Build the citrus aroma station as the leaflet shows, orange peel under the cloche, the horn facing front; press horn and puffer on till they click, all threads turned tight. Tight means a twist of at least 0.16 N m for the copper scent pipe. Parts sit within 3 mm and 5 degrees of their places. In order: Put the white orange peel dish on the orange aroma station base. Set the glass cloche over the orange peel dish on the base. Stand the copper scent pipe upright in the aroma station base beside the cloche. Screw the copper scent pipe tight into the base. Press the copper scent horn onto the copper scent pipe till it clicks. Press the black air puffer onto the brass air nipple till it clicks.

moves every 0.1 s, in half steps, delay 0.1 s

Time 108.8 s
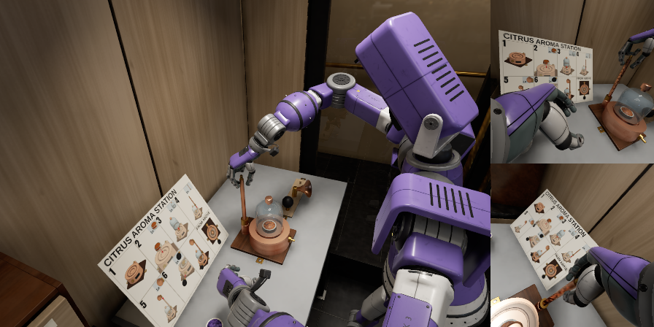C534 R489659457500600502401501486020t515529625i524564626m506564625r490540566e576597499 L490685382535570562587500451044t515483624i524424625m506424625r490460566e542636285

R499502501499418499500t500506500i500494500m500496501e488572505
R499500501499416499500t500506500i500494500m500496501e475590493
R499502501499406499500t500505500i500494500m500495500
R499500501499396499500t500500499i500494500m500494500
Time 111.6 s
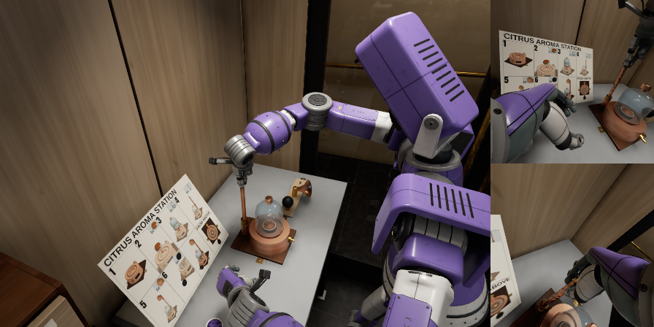C534 R489659457500600500507500600004t515537624i524556625m505557625r490543556e549601468 L490685382535570562587500451044t515483624i524424625m506424625r490460566e542636285

R504500502500588500500t503518493i498491497m500493497r500501500e473520417
R504500502500560500500t501508498i499496499m500497499
R504498499500520500500t500501500i500501500m500501500r500499500
R506500500499472499500t500499500i500502500m500502500r500499500
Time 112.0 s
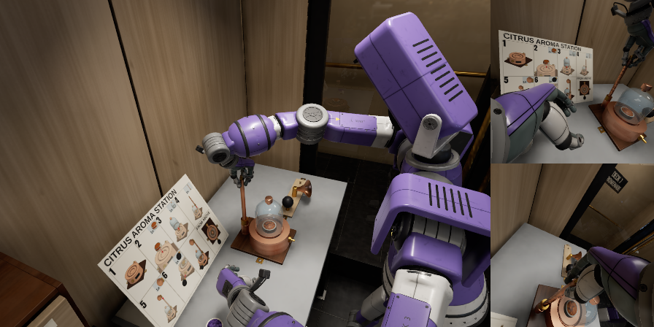C534 R488659458499600501570500571005t515536624i525555625m505557625r490543556e543604452 L490685382535570562587500451044t515483624i524424625m506424625r490460566e541636285

R503502500499434499500t500499500i500502500m500502500
R501502501500410500500t499499499i500502500m500503500
R500500500500398500500t499497499i500505500m500505500
R501500499499390499500t500496499i499506500r500499505
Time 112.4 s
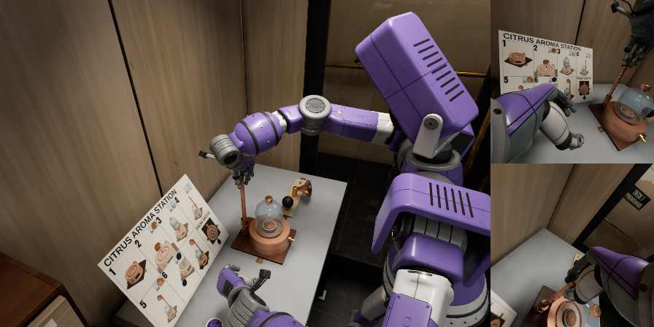C534 R489659458499600501540499592011t515532625i525558625m505559625r490542556e547599462 L490685382535570562587500450044t515483624i524424625m506424625r490460566e542636285

R501500499499388499500m501503500r500498506e551480586
R501500499499388499500r500498506
R500500500499388499500i500501500m501501500r500499505
R500502500499388499500t500501500r500500504e565494578
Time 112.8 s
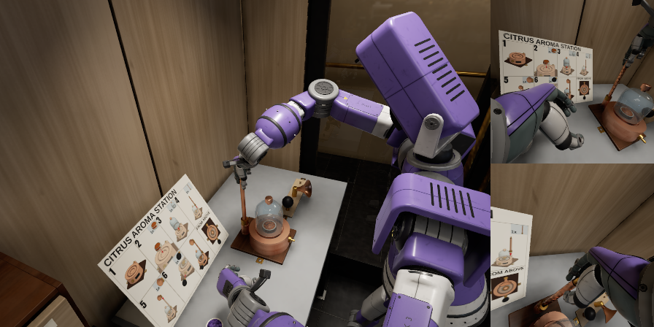C534 R489659458500600501461499592020t515529624i524564625m506564625r490540562e557594479 L490685382535570562587500451044t515483624i524424625m506424625r490460566e542636285

R500500500500388500500
R501500501499392501500
R501500501497396500500r500500501e557516554
R499500501499402499500
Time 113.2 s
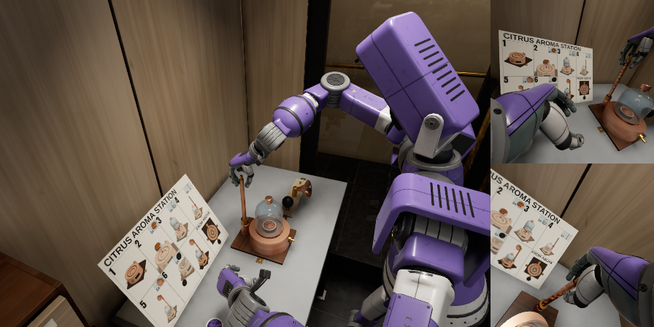C534 R489659457500600501407500536019t515530624i524564625m506564625r490540565e570594494 L490685382535570562587500451044t515483624i524424625m506424625r490460566e542636285

R497500503497408500500
R497500503497414500500
R497500503499420501500t500503500i500496500m500496500
R497500500499418501500t500504500i500495500m500495500e489568502
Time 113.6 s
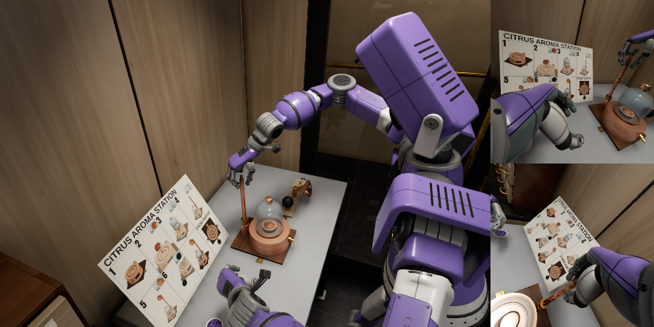C534 R489659457500600501404501471019t515530624i524564625m506564625r490540566e577599500 L490685382535570562587500451044t515483624i524424625m506424625r490460566e542636285

R499500501499414499500i500495500m500495500e475588490
R500502503500406497500t500503500i500494500m500495500
R500502500500394497500t500503500i500495500m500495500
R500500497500416500500t500503501i500499500m500500499
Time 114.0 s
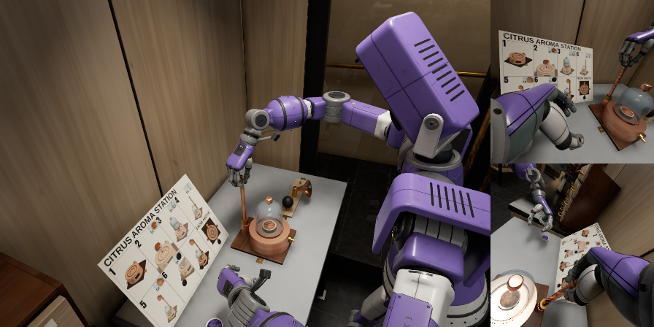C534 R489659458500600501439501421010t515533624i524558626m506559625r490540566e572613498 L490685382535570562587500451044t515483624i524424625m506424625r490460566e542636285

R500502497499458501500t500504499i499496499m500498499
Rt501513495i498494497m500495497r500500497
Rt502520492i498490496m499491496
Rt501517494i498493497m500493497r500500497
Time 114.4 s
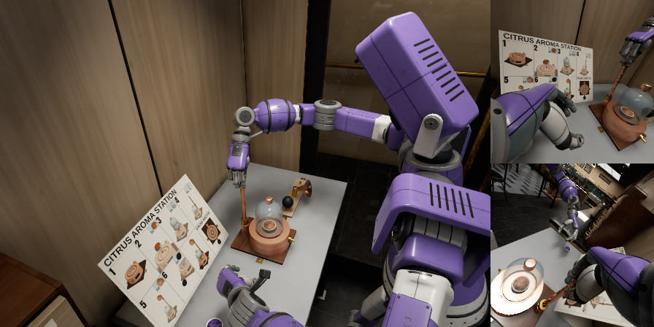C534 R489659458499600500472500404007t515534624i524556625m506557625r490540565e565615492 L490685382535570562587500450044t515483624i524424625m506424625r490460566e541636285

R500500500501528499500t501513496i499494498m500494498r500500497
R500500500501572499500t501513495r500500497
R500500500501598501500r500500497
R500500500500598503500t502514495m499493497r500501497
